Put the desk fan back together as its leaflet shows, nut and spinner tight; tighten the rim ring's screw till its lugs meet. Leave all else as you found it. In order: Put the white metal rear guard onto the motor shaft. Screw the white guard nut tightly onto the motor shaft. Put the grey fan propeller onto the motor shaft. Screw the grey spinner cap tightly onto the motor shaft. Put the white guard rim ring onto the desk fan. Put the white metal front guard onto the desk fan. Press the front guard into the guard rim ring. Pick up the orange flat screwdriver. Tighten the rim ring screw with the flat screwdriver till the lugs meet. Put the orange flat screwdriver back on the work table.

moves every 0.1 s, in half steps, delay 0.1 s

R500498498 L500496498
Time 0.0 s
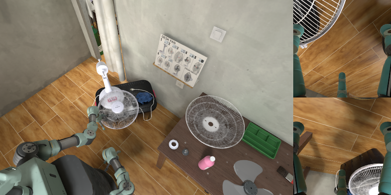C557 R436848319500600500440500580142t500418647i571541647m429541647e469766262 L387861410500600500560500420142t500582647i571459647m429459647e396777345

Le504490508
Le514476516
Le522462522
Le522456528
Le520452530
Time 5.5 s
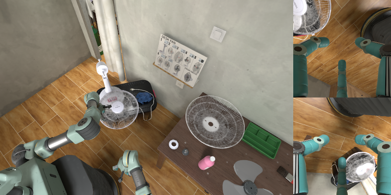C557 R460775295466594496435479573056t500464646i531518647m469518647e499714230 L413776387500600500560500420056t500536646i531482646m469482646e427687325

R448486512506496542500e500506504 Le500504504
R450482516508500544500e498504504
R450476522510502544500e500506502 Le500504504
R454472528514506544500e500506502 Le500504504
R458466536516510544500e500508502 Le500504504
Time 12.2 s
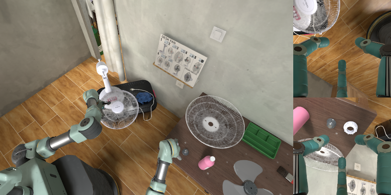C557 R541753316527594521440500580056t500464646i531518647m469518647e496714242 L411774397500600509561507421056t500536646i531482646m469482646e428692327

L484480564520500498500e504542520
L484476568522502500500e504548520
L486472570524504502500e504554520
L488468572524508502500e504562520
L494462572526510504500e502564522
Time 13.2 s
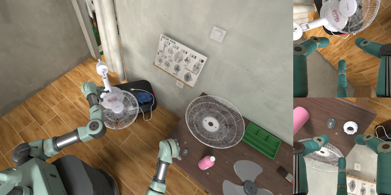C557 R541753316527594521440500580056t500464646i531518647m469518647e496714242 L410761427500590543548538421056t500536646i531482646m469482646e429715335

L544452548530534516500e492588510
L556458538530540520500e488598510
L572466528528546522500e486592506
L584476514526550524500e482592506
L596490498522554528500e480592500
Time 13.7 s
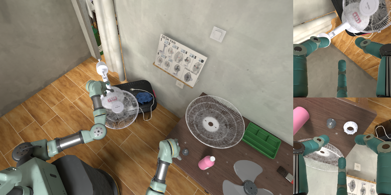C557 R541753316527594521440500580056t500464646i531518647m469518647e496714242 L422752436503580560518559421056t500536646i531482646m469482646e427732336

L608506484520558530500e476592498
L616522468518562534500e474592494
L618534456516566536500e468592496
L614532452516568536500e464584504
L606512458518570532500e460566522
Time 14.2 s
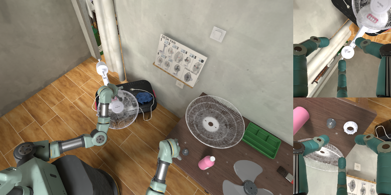C557 R541753316527594521440500580056t500464646i531518647m469518647e496714242 L446756430513574567469567432056t500536646i531482646m469482646e422751334

L594484470522572530500e454548544
L582462478526576528500e452530562
L574452478528578528500e448518574
L572452470528580530500e448506578
L580452458528580532500e454490576
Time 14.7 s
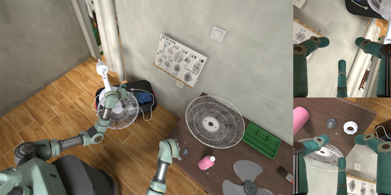C557 R541753316527594521440500580056t500464646i531518647m469518647e496714242 L465750424533567567428563473056t500536646i531482646m469482646e412758345

L590452442528580532500e462474572
L596446430526578530500e474454566
L596446422522576528500e484438562
L588450420520572528500e488430556
L572462424516566528500e492424552
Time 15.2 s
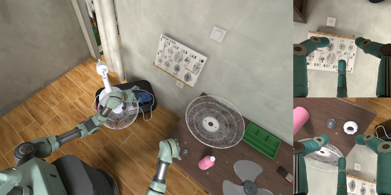C557 R541753316527594521440500580056t500464646i531518647m469518647e496714242 L486742410552566555415544527056t500536646i531482646m469482646e407750358

L556476430514560530500e490426546
L538490440510554530500e488426544
L522500452508548530500e486430540
L506508464506542532500e484430538
L494514474504536532500e484436532
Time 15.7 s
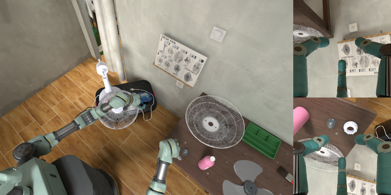C557 R541753316527594521440500580056t500464646i531518647m469518647e496714242 L495741397554574540424522561056t500536646i531482646m469482646e404737366

L484520484500530530500e482440530
L476522492498526530500e484446524
L470522500496522528500e484448522
L466522504496518526500e486456518
L464520508496514524500e484458516
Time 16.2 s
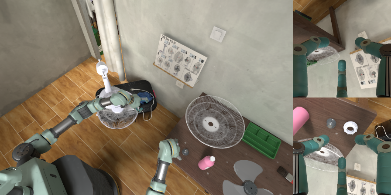C557 R541753316527594521440500580056t500464646i531518647m469518647e496714242 L490747395544585530434507575056t500536646i531482646m469482646e400726372

L462518510494512522500e488458514
L462516512494510520500e488462512
L462512514494506518500e490470508
Re496500508 L466510514494504514500e492474506
L468508512494504512500e494478506
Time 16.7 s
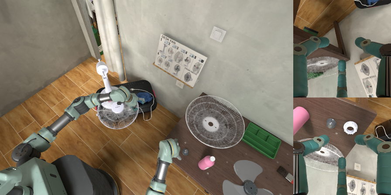C557 R541753316527594521440500580056t500464646i531518647m469518647e496714242 L483751398533591525438501579056t500536646i531482646m469482646e396718376

L472506510494504510500
L476504508494502508500
R498496498e496502510 L480502508496500506500e500488500
Re496506510 L484500506498500504500e502488500
L488498502
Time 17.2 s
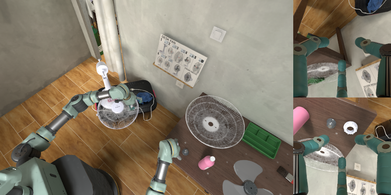C557 R541753316527594521440500580056t500464646i531518647m469518647e496714242 L478753400528594521439500579056t500536646i531482646m469482646e394715377

hold
hold
hold
hold
B505497495
B513491488
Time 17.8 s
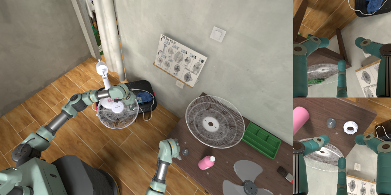C557 R541753316527594520440500580056t500464646i531518647m469518647e496714242 L478753400528594521440500580056t500536646i531482646m469482646e393715378

L504500498500500502500 B523485479
B531480471
B538475464
B543471460
B545468457
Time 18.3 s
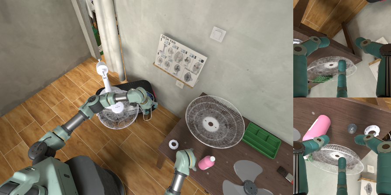C557 R569753297529594517449500586056t500464646i531518647m469518647e515715228 L516753388529594517449500586056t500536646i531482646m469482646e430715374

B546468456
B545469456
B542471459
L494496498 B537474464
B531479471
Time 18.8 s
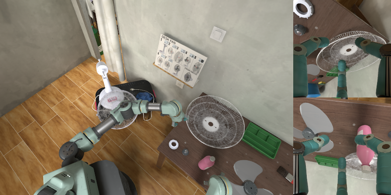C557 R599753268531594513462500592056t500464646i531518647m469518647e534714209 L559753366531594513462500592056t500536646i531482646m469482646e467715366

B523485479
B513492488
B505496497
B506495506
B513489517
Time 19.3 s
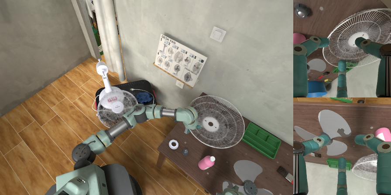C557 R609752257532594512466500594056t500464646i531518647m469518647e545714199 L574752356532594512466500594056t500536646i531482646m469482646e487715360

B522481527
B530474535
B538469542
B543465549
B547462555
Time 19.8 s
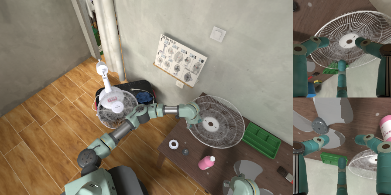C557 R628753275530594516454500589056t500464646i531518647m469518647e571715209 L580753368530594516454500589056t500536646i531482646m469482646e493715359

B550460559
B552459560
B553458560
B552459558
B548461555
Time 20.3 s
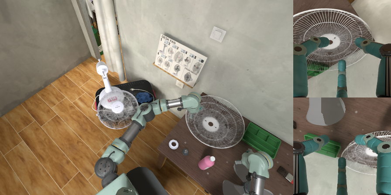C557 R651753308526594522436500576056t500464646i531518647m469518647e609714232 L583753389526594522435500576056t500536646i531482646m469482646e500715362

B543465550
B538469544
B532474537
B524480528
B515487519
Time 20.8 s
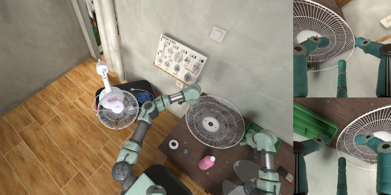C557 R662753335522594526425500566056t500464646i531518647m469518647e632714252 L582753404522594526425500566056t500536646i531482646m469482646e504715364

B507494509
hold
hold
hold
hold
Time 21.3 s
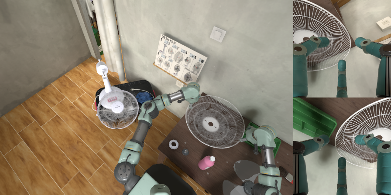C557 R662752337522594526424500565056t500464646i531518647m469518647e634714254 L581753405522594526424500564056t500536646i531482646m469482646e504715365

hold
hold
hold
hold
B502501500
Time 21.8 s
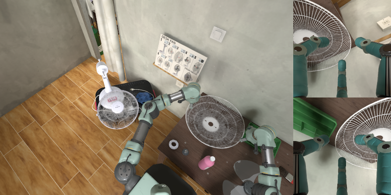C557 R662753337522594526424500565056t500464646i531518647m469518647e634714255 L582753405522594526424500564056t500536646i531482646m469482646e505715365

R498498498 B510504500
B520508501
L502504504 B526511501
B522510501
B512506500
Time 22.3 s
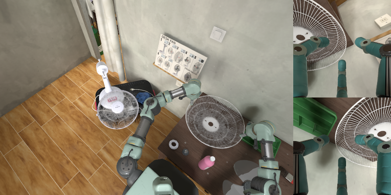C557 R666754348522594526424500564056t500464646i531518647m469518647e637715265 L585754416521594526423500564056t500536646i531482646m469482646e508715374

hold
hold
hold
hold
hold
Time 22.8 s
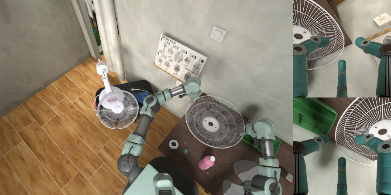C557 R665753347522594526424500564056t500464646i531518647m469518647e637714265 L584752415522594527423500564056t500536646i531482646m469482646e508715375

hold
hold
hold
hold
hold
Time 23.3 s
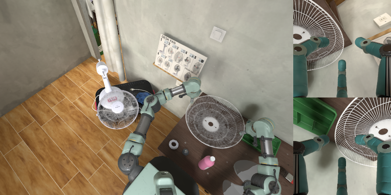C557 R665753348522594526424500564056t500464646i531518647m469518647e637714265 L584753416522594526423500564056t500536646i531482646m469482646e507715375

hold
hold
R506536500 L508536502
R516576502 L516576504
R524612504500502500500 L526612508
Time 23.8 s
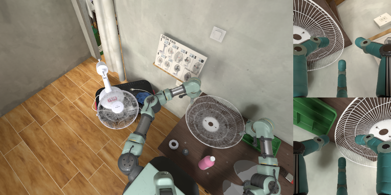C557 R666758348522594526424500564056t500464646i531518647m469518647e637717265 L586758416522594526423500564056t500536646i531482646m469482646e509717374

R526620506 L528620510500502500500
R520610504 L524610508
R514594502 L516594504
R508574500 L508574500
R502558498 L502560498
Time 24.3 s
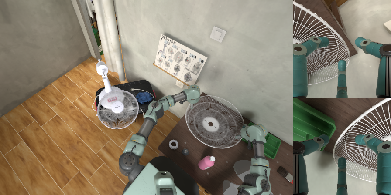C557 R671780350522594526424500565056t500464646i531518647m469518647e635729267 L591780418522594526424500565056t500536646i531482646m469482646e514729371

R498548498 L500550498
R498544496 L498544498
R498530496 L498530498
hold
hold
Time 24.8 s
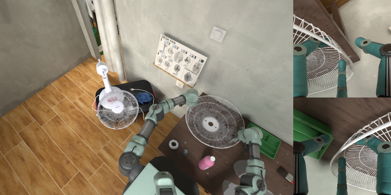C557 R671789350522594526424500565056t500464646i531518647m469518647e634734267 L591789418522594526424500565056t500536646i531482646m469482646e515734370

hold
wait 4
R496494498
hold
hold
hold
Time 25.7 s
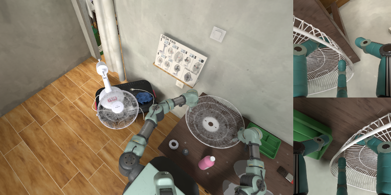C557 R671789350522594526424500565056t500464646i531518647m469518647e634734267 L591789418522594526424500565056t500536646i531482646m469482646e515734370

Rt500504500i496498500m504498500 Lt500497500i497502500m503502500
Lt500496500i496502500m504502500
Rt500504500i496497500m504498500 Lt500496500i496502500m504502500
Rt500504500i496497500m504498500 Lt500496500i496503500m504502500
Rt500504500i496497500m504498500 Lt500496500i496503500m504502500
Rt500504500i496498500m504498500 Lt500496500i496503500m504502500
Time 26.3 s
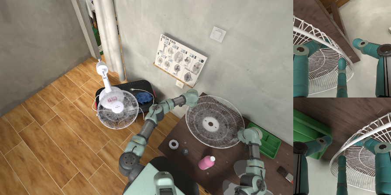C557 R671789350522594526424500565043t500471646i525515647m475515647e634734267 L591789418522594526424500565044t500530646i526484647m475485646e515734370

Rt500504500i496497500m504498500 Lt500496500i496503500m504503500
Rt500504500i495497500m504497500 Lt500496500i496503500m504503500
Rt500504500m504497500 Lt500496500i495504499m504503500
Rt500504500i495497499m504497500 Lt500496500i495504499m504502500
Rt500504500i495496499m504498500 Lt500496500i495504499m504502500
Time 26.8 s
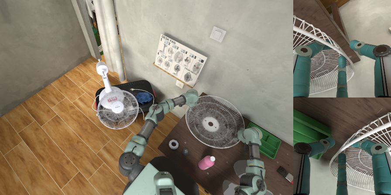C557 R671789350522594526424500565031t500477646i520513647m480511647e634734267 L591789418522594526424500565033t500524646i522486647m480488647e515734370

Rt500504500i495496500m505498500 Lt500496501i496504500m504503500
Rt500504500i496496500m505498500 Lt500496501i496504500m504503500
Rt500504501i495496500m505497500 Lt500495500i496504500m505503500
Rt500504500i495495499m505497500 Lt500494499i495505499m505504499
R500498496t500505500i494495499m505496500 Lt500494500i495505499m506504499
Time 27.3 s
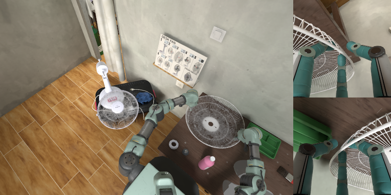C557 R671789350522594526424500565019t500483647i515511648m486509647e634734267 L591789418522594526424500565022t500516647i517488647m484489648e515734370

Rt500506500i494494499m506496499 Lt500495500i495505499m506505499
Rt500505500i494495499m506495499 Lt500495500i495505499m506505499
Rt500505500i494494499m507495499 Lt500495500i495505499m506505499
Rt500505500i494494499m507494499 Lt500495500i495505499m507506498
Rt500500499i494494498m507494498 Lt500499500i495505499m507506498
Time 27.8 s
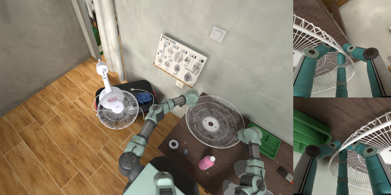C557 R670788350522594526424500565008t500489648i509508649m491508649e634734267 L591789418523594526424500565011t500509647i512491648m488490649e515734370

Rt500507496i490492494m511491493 Lt500500499i495505499m507507498
Rt500520488i476483480m526482479 Li498503499m508507498
Rt500531479i466477465m536476463 Lt500491496i490508494m511510493
Rt500533475i464476460m537475458 Lt500478488i475517481m526518479
Lt500469478i465523465m536525462
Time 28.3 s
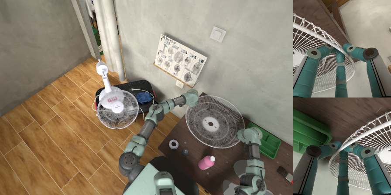C557 R670789350521594527424499565001t500491646i505507646m495507647e634734267 L592789418523594526424501565003t500508647i507492646m495492647e515734370

Rm536475459 Lt500467475i465524462m535526460
hold
Li466524463
hold
hold
R500470494 L492470500
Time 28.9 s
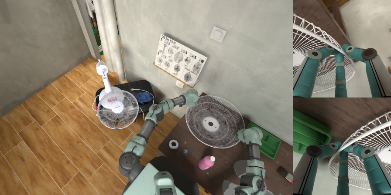C557 R670789350521594527424498565001t500491646i505507646m495507647e634734267 L592789418523594525424501565002t500508646i506492646m496492646e515734370

R500440494 L492442500
R500414492 L492414500
R498404488 L490404496
R492390482 L486390488
R486376476e512432494 L480376482e486434510
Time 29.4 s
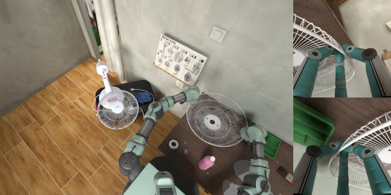C557 R670774349521594527424499565001t500491646i505507646m495507647e636727266 L591775417523594525424501565002t500507646i506492645m496492646e513727372

R482364470 L474364476
R476360466 L468360470
R474358462 L466360468
R470362458 L462362464
R460374446 L452374452
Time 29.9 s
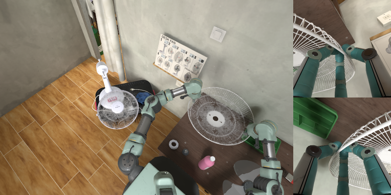C557 R665747344521594527424498565001t500491646i505507646m495507647e640712261 L586747412523594525424501565002t500507646i506492645m496492646e507712375

R446390432 L440388436
R432408416 L426410420
R426428408 L420428414
R444454428 L436456434
L462476462
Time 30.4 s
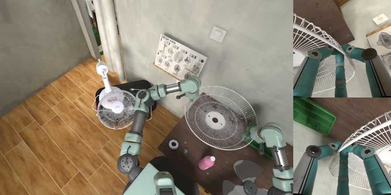C557 R652729329522594528424499565001t500491646i505507646m496507647e644700247 L573730397524594526424501565002t500507646i506492645m496492646e494700377

R492492482
R502498494
hold
hold
B500502503
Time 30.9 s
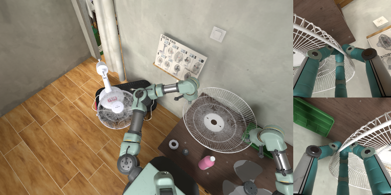C557 R651729327521594527424498565001t500491646i505507646m496507647e644699246 L572729395523594525424501565002t500507646i506492645m496492646e492699377

B499507512
B498515525
B496524538
B495531550
B493537560
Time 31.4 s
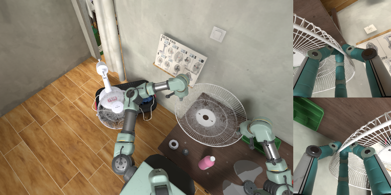C557 R634729346518594529417498556001t500491646i505507646m496507647e635699265 L548729405520594527418501557002t500507646i506492645m496492646e470699379

B492541568
B491545573
B491547576
B491547577
B491545575
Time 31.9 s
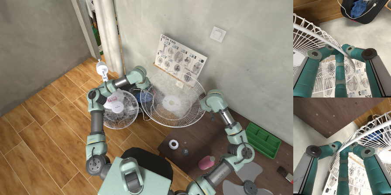C557 R580729386510594533405498532001t500491646i505507646m496507647e604699308 L482729420512594531406501533002t500507646i505492645m496492646e414699374

B492543571
B493539564
B494534555
B495527544
B497519532
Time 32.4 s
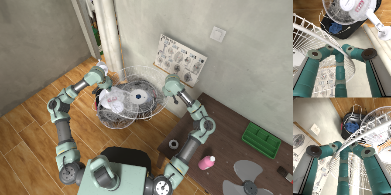C557 R529729406503594534401499510001t500491646i505507646m496507647e571699336 L426729418506594533401502511002t500507646i505492645m496492646e371699359

B499511519
B501504508
B506501506
B515502512
B525505521
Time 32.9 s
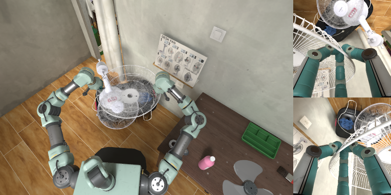C557 R521728412500594534400498505001t500491646i505507646m496507647e564700344 L417728418503594534400501506002t500507646i505492645m496492646e363699357

B533507529
B540509535
B545510540
B548511543
B550511545
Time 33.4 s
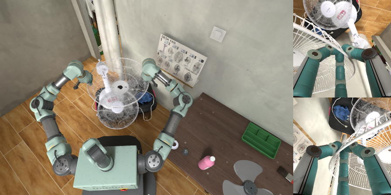C557 R495729441496594534400498492001t500491646i505507646m496507647e548700379 L391729434499594534400501493002t500507646i505492645m496492646e348699365

B550511545
B549510543
B546510540
B540509536
B533507530
